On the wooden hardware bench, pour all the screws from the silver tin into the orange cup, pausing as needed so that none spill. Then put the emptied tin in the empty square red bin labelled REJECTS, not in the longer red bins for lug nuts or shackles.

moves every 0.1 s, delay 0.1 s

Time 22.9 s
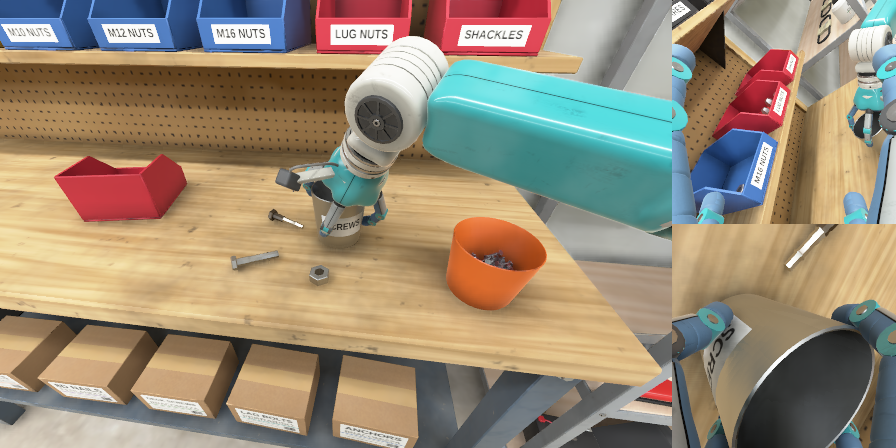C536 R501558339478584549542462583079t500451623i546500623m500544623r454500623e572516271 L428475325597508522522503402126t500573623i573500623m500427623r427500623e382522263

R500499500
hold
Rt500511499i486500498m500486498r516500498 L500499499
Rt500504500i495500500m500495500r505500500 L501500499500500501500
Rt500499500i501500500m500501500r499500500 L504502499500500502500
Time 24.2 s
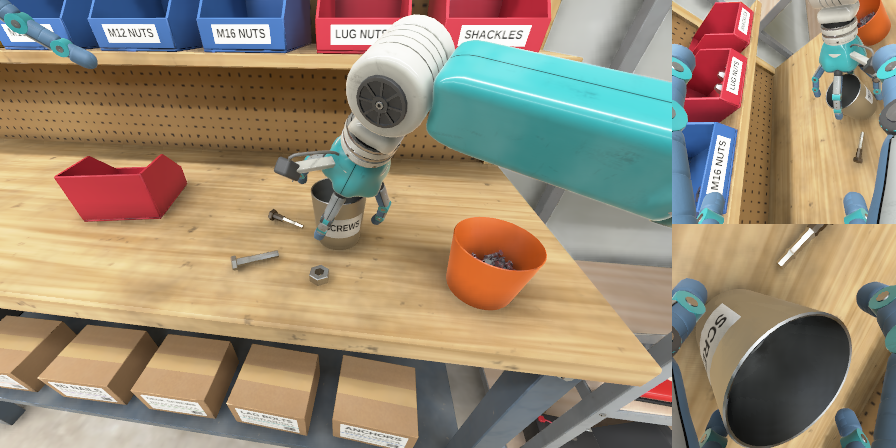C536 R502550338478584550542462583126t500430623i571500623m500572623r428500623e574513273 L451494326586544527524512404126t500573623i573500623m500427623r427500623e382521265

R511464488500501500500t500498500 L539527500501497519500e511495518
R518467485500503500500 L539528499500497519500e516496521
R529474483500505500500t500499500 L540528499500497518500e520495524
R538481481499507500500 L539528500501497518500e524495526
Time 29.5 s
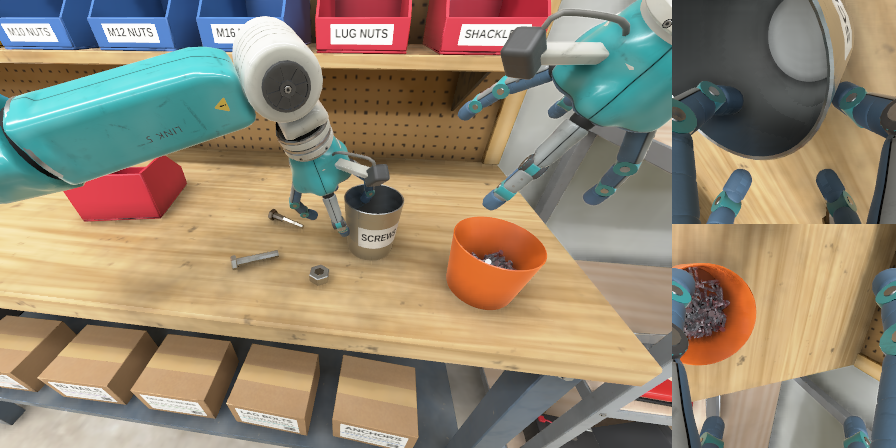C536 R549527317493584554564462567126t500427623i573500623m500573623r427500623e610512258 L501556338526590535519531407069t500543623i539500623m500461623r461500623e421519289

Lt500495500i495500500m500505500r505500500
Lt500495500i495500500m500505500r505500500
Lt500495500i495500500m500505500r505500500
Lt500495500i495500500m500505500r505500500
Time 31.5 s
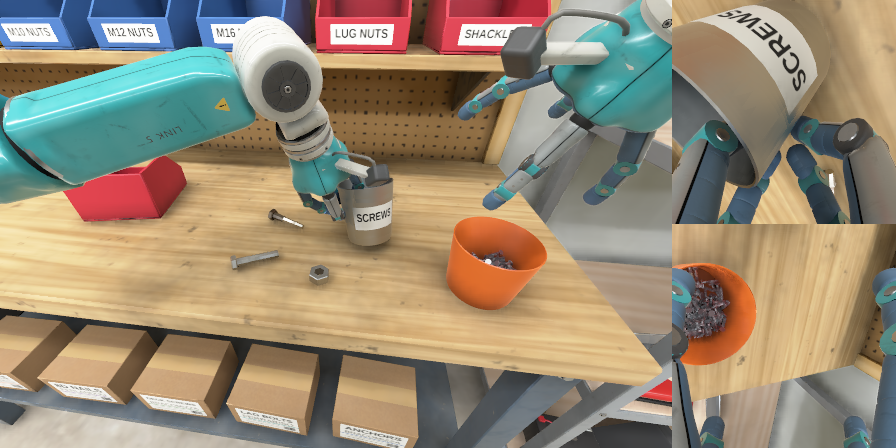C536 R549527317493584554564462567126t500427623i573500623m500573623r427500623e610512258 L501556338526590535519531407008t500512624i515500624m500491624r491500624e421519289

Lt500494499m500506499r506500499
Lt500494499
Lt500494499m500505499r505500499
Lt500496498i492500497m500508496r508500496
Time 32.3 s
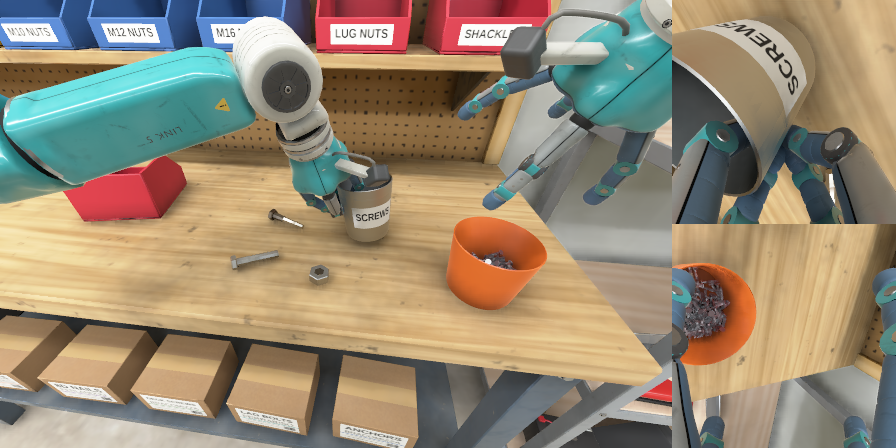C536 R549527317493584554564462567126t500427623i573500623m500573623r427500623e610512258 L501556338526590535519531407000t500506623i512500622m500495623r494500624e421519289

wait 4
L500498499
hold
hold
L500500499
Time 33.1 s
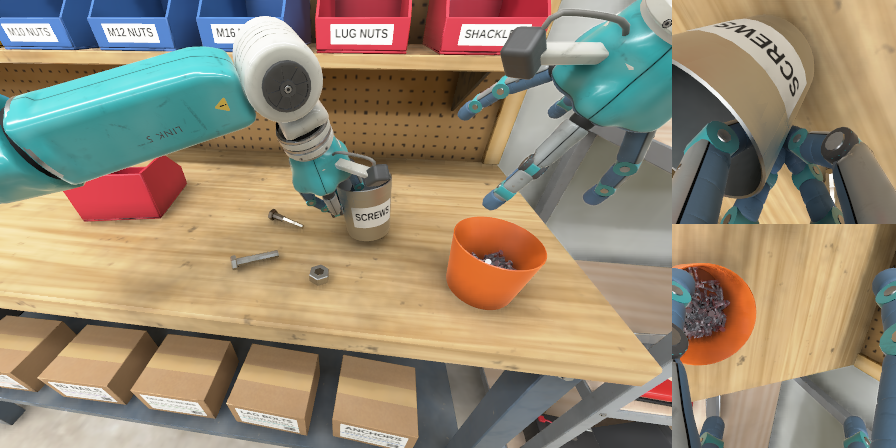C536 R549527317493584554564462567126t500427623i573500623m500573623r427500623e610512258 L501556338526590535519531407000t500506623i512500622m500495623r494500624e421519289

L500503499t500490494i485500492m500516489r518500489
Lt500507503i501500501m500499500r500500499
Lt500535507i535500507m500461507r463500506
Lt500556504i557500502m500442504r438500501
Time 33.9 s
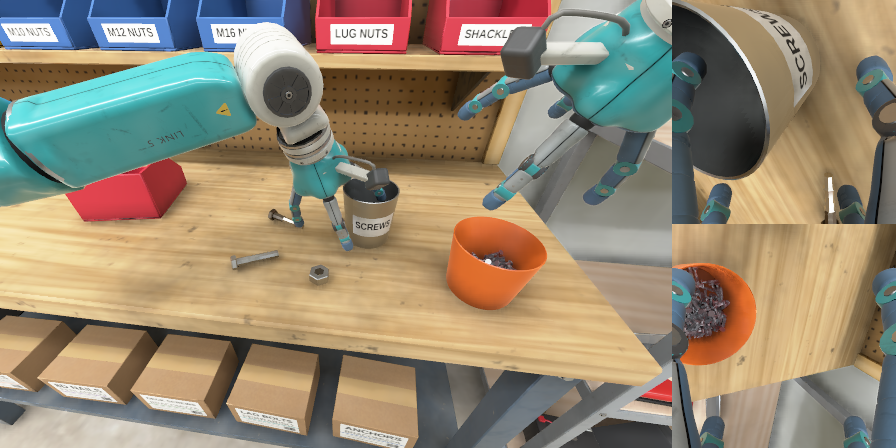C536 R549527317493584554564462567126t500427623i573500623m500573623r427500623e610512258 L501557338526590535519531407126t500571624i571500624m500429624r429500623e421519289

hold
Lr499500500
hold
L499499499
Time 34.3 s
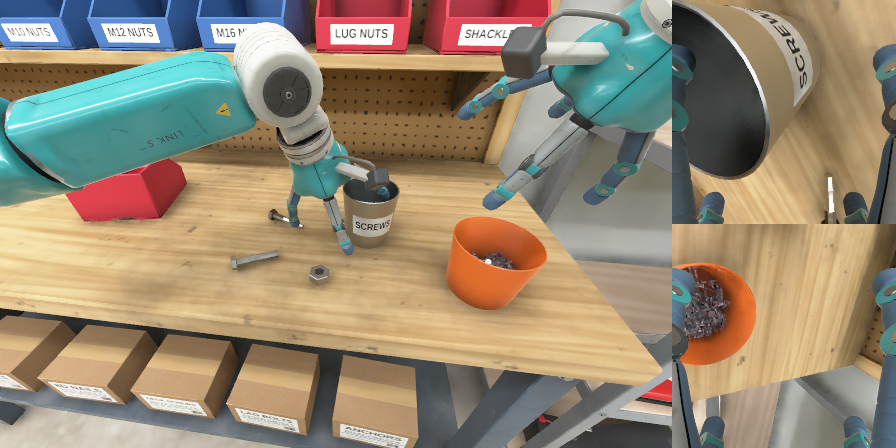C536 R549527317493584554564462567126t500427623i573500623m500573623r427500623e610512258 L501557338526590535519531407126t500573623i573500623m500427623r427500623e421519289

hold
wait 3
L499498499
L499497499
L500496499
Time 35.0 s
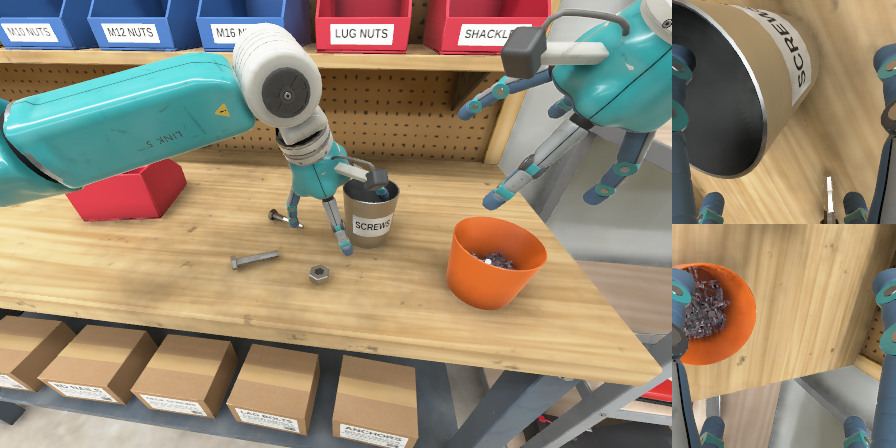C536 R549527317493584554564462567126t500427623i573500623m500573623r427500623e610512258 L500557338526590535519531407126t500573623i573500623m500427623r427500623e421519289

L500492500
L500489499
L500485499
L500483499
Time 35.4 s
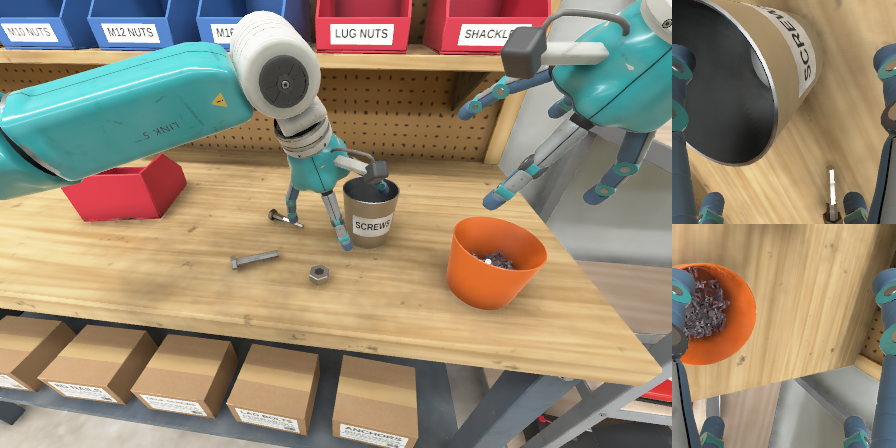C536 R549527317493584554564462567126t500427623i573500623m500573623r427500623e610512258 L500554337526590535518531407126t500573623i573500623m500427623r427500623e421518290

L500482499
L501482499
L503483498
L504486497e506498502
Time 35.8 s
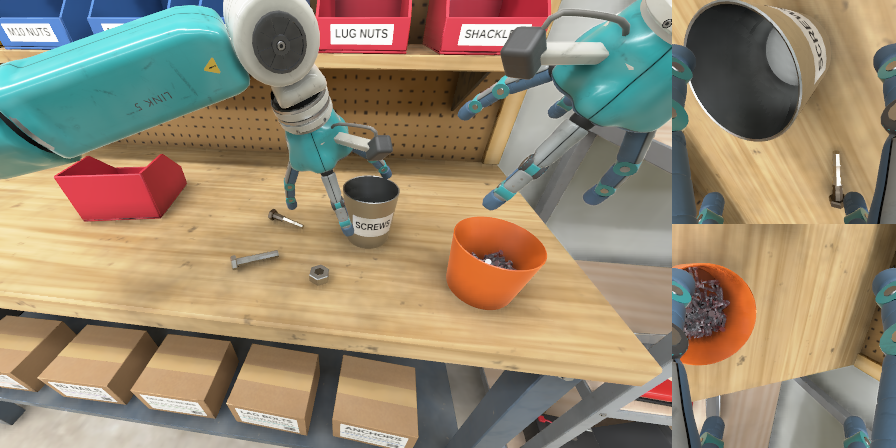C536 R549527317493584554564462567126t500427623i573500623m500573623r427500623e610512258 L501547337526590535519531407126t500573623i573500623m500427623r427500623e421515293

L507489495
L509491493
L510491493
L509492494
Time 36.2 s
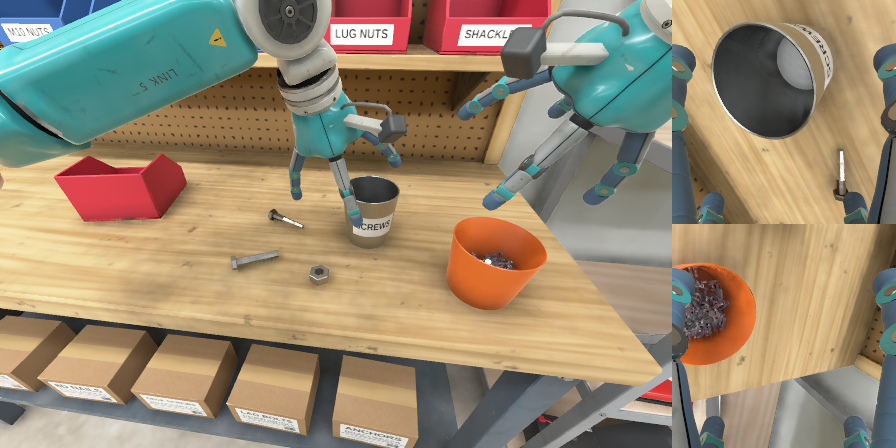C536 R549527317493584554564462567126t500427623i573500623m500573623r427500623e610512258 L504542335526590535518531407126t500573623i573500623m500427623r427500623e425514293

L509493494
L508494494
L506495495
L504496497
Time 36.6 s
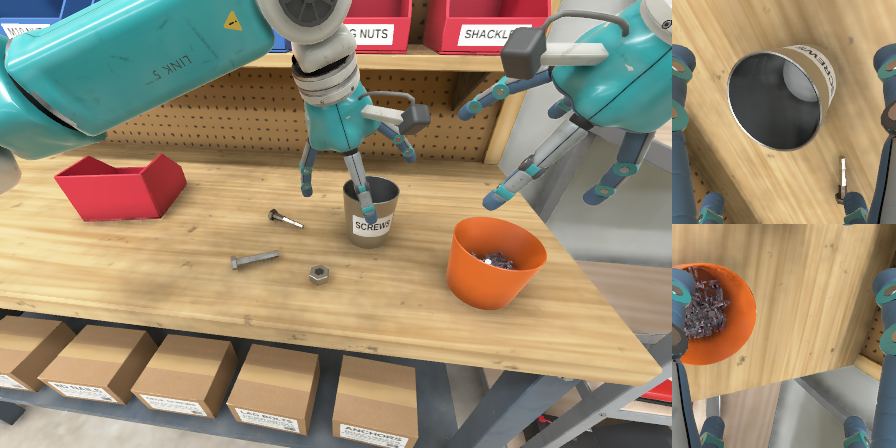C536 R549527317493584554564462567126t500427623i573500623m500573623r427500623e610512258 L508540333526590535519531407126t500573623i573500623m500427623r427500623e427513294

hold
hold
hold
L500501500t500491500i492500500m500509500r508500500
L501505501t500487500i488500500m500513500r512500500
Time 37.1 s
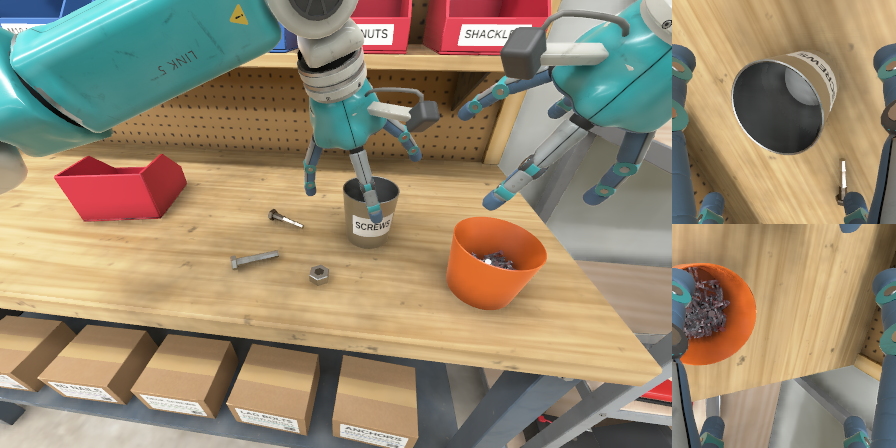C536 R549527317493584554564462567126t500427623i573500623m500573623r427500623e610512258 L508540333526590535518531407126t500573623i572500623m500428623r428500623e428513294

L502512502t500488500i489500500m500512500r511500500
L504517504t500498501i499500501m500502501r501500501
L505520506t500497501i493500501m500507501r507500501
L506520506t500501500i497500500m500502500r503500500e507507494
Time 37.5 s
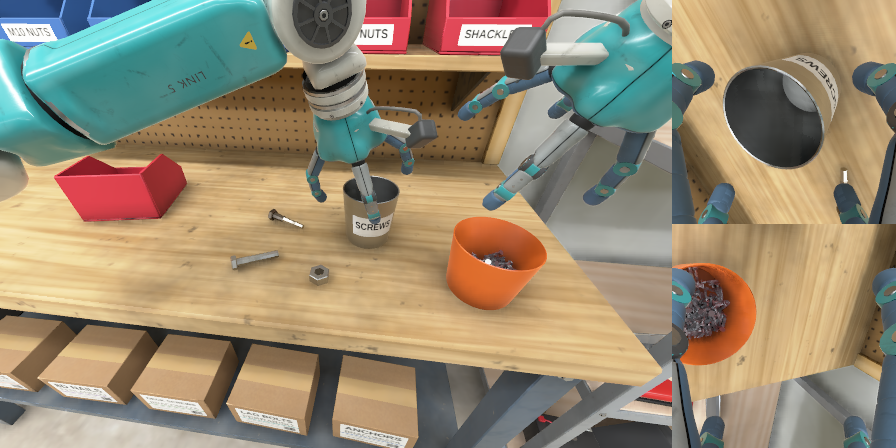C536 R549527317493584554564462567126t500427623i573500623m500573623r427500623e610512258 L510547335526590535518531407108t500561624i562500624m500440624r438500624e429515293

L505519506t500499499i499500499m500502499r501500499e507507494
L505516506i503500499m500498499e507505496
L503512505t500495500i494500500m500507500r506500500
L503508503t500498500i499500500m500500499r501500500
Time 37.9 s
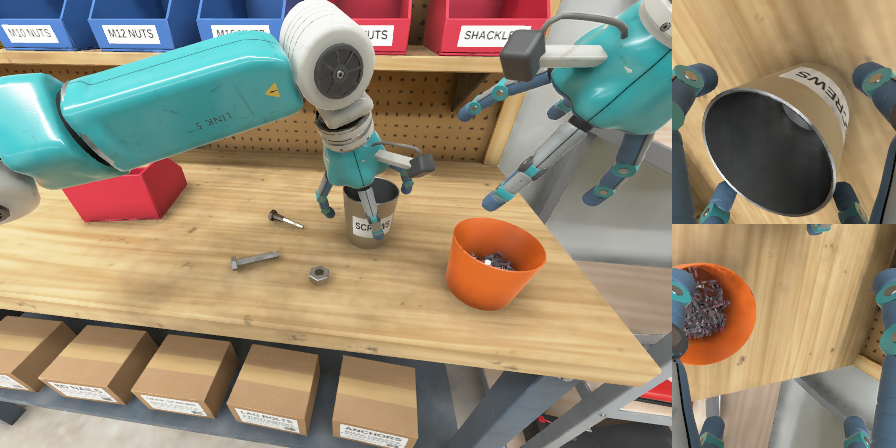C536 R549527317493584554564462567126t500427623i573500623m500573623r427500623e610513258 L512555338526590535519531407103t500559623i559500624m500443623r441500624e432517291

Lt500496500i495500500m500506500r505500500
Lt500501500i502500499m500497500r498500499
Lm500497500
Lt500496500i497500500m500505500r504500500
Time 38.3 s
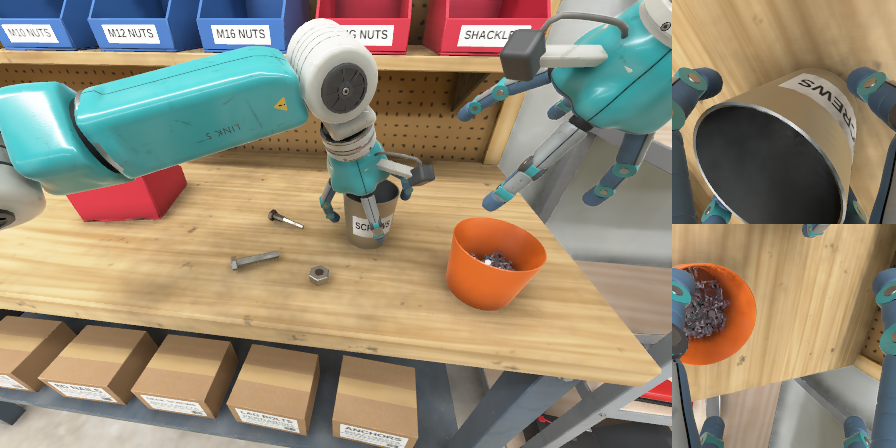C536 R549527317493584554564462567126t500427623i573500623m500573623r427500623e610513258 L513556338526590535518531407101t500558623i557500623m500443623r443500623e432517291

Lm500504500r505500500
Lt500495500i495500500m500505500
Lt500497500i496500500m500505500r505500500
Li496500500r505500500
Lt500498500i496500500m500505500r505500500
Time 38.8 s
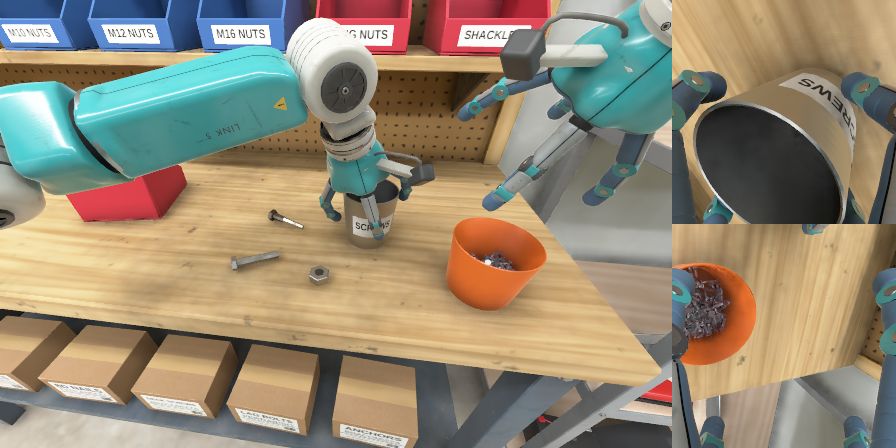C536 R549527317493584554564462567126t500427623i573500623m500573623r427500623e610513258 L513556339526590535519531407088t500552623i551500623m500451623r450500623e432517291

Lt500497500i496500500m500505500r505500500
Lt500497500i496500500m500505500r505500500
Lt500497500i495500500m500505500r505500500
Lt500497500i500500499m500499500r505500500
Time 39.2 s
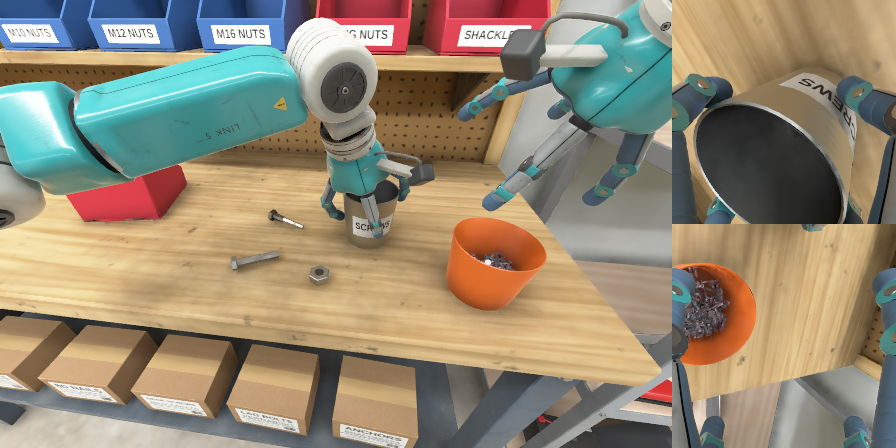C536 R549527317493584554564462567126t500427623i573500623m500573623r427500623e610513258 L513556339526590535519531407081t500549623i548500623m500454623r454500623e432517291

Lt500496500i501500500m500499500r499500500
Lt500501500i499500500m500501500r501500500
Lt500497500i491500500m500509499r508500499
Lt500492499i484500499m500516498r516500498
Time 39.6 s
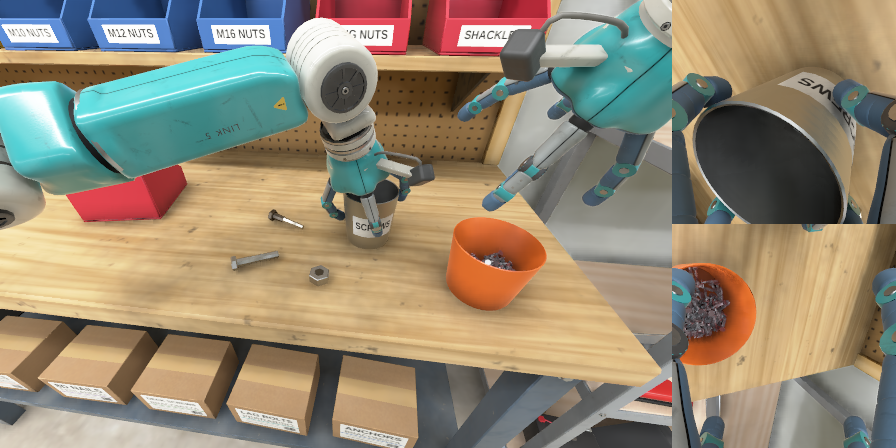C536 R549527317493584554564462567126t500427623i573500623m500573623r427500623e610513258 L513556339526590535519531407081t500548623i549500623m500454623r454500623e432517291

Lt500487499i480500498m500519497r519500497
Lm500517497
Li482500497
hold
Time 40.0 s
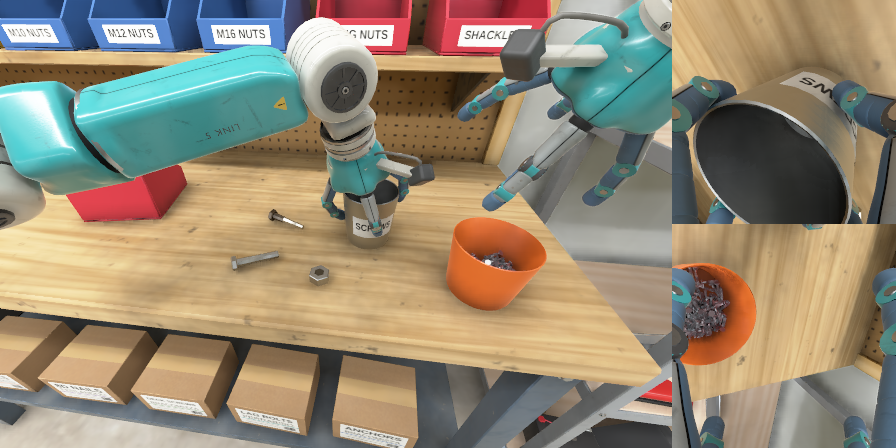C536 R549527317493584554564462567126t500427623i573500623m500573623r427500623e610513258 L513556338526590535518531407076t500546623i546500623m500457623r456500623e432517291

hold
L500498499i483500498
L499496499
L497492499
L493489500500499500500
L485485502500497500500
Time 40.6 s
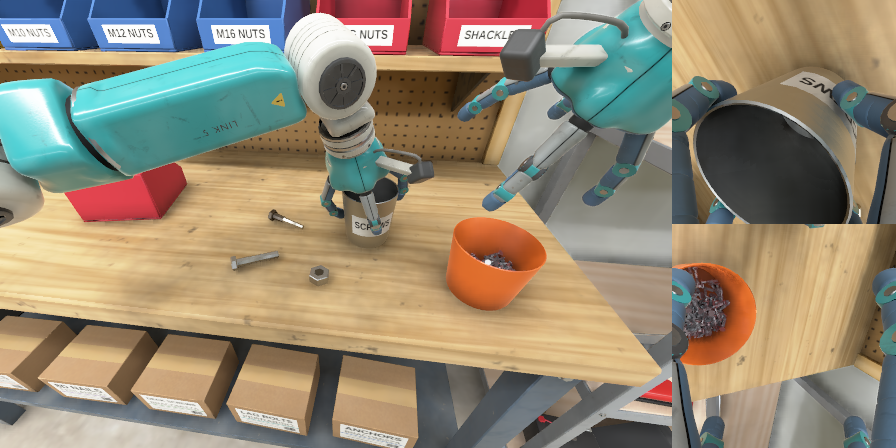C536 R549527317493584554564462567126t500427623i573500623m500573623r427500623e610513258 L512554338526590535519531407076t500546623i546500623m500457623r456500623e431516292

L477482504500495500500
L467482507500494500500
L460484510500493500500e472498499
L455485512500491500500e471499497
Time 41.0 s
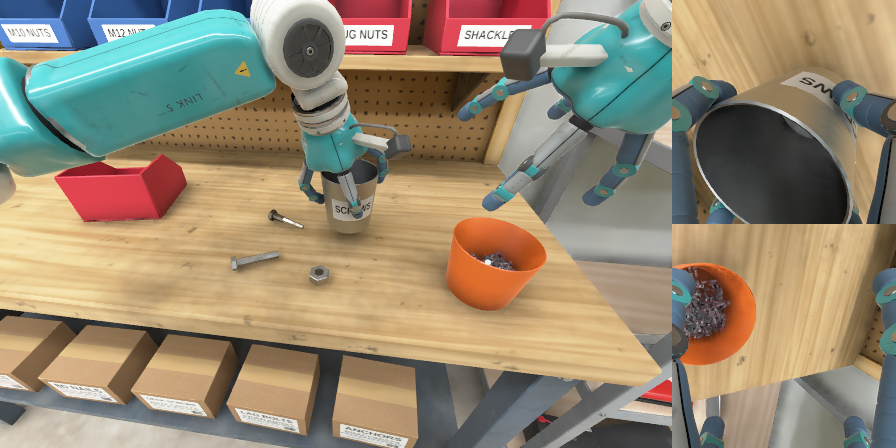C536 R549527317493584554564463567126t500427623i573500623m500573623r427500623e610513258 L500548341523590537526531408076t500546623i546500623m500457623r456500623e421515292

L453485513500491500500e469496497
L452485514500491501500i483501498r518501497e469494497
L453485514500491501500i483501498m499516498r518501497e471493496
L453485513500490500500i483501498m499516498r518501497e471492495
